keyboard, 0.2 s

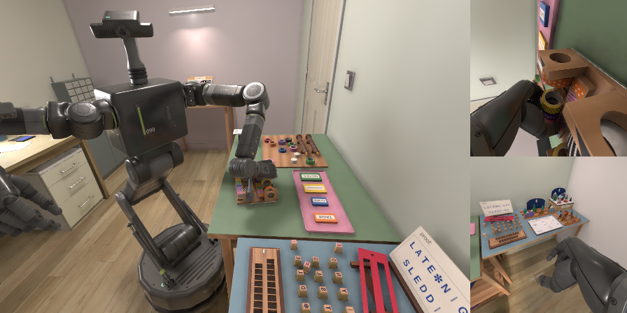R -359 264 300, 39 88 27, 57 0 -82, 21, tips 15 21 125, 15 71 125, 6 43 75, -10 40 66, -21 39 60. L 95 510 775, -5 64 76, -100 0 -7, 34, tips 15 -13 125, 15 -80 126, 6 -43 74, -10 -41 65, -22 -39 58. Base. Camera 547, -3 46 89, 100 6 0

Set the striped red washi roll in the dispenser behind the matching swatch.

R> x1 L> r8 x1 middle 1 -1 1
